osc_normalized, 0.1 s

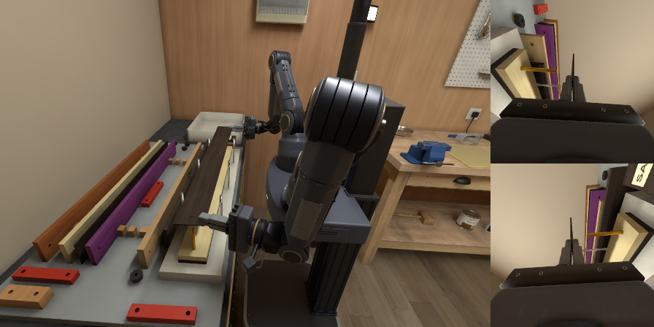R 354 -337 189, 97 25 -1, -1 0 -100, 2. L 357 336 190, 96 -27 -1, 1 -1 100, 2. Base. Camera 254 778 590, 2 -88 -47, -100 -4 4

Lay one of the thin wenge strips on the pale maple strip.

[0.000, -0.002, -0.033, 0.000, 0.000, 0.000, 1.00, -0.005, -0.002, -0.029, 0.000, 0.000, 0.000, 1.00, 0.000, 0.000, 0.000]
